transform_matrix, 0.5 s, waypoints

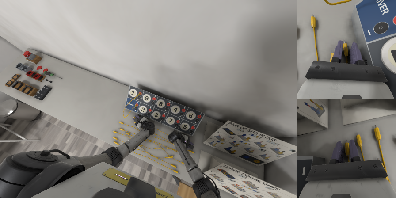R 278 -309 25, -7 -88 -47, -100 8 0, 20. L 329 178 24, 27 84 -47, 95 -30 0, 23. Base. Head 20 69. Camera 212 19 913, 34 12 -93, 34 -94 0
right matrix: -0.034 -0.997 -0.072 0.278 -0.467 0.080 -0.881 -0.309 0.884 0.004 -0.468 0.025; gripper: 0.020
left matrix: 0.139 0.954 0.267 0.329 0.447 -0.301 0.842 0.178 0.884 0.003 -0.468 0.024; gripper: 0.023
base: 0.000 0.000 0.000
head: 0.350 1.202

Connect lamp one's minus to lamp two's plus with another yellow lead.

right matrix: -0.034 -0.997 -0.071 0.278 -0.468 0.078 -0.880 -0.309 0.883 0.003 -0.470 0.023; gripper: 0.000
left matrix: 0.138 0.954 0.264 0.329 0.450 -0.298 0.842 0.178 0.882 0.003 -0.471 0.021; gripper: 0.000
base: 0.000 0.000 0.001
head: 0.353 1.202
